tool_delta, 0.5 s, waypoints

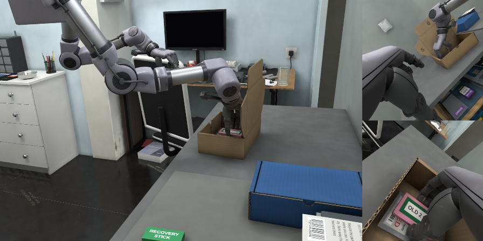R 161 430 1060, 2 100 2, 42 -3 90, 45, tips 16 7 125, 22 68 127, 5 67 126, -12 63 121, -31 60 109. L -56 286 1352, 33 90 -27, -70 43 57, 71, tips 15 12 123, 26 -105 125, 5 -44 75, -11 -40 66, -27 -38 59. Base. Camera 1297, -2 34 94, 100 5 0

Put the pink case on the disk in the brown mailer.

R501494502500500500517t499494499i501512498m500513499r499516501l498511500 L500500500500500500501t500500500i500499500m500501499r500500500l500500500 B500500500
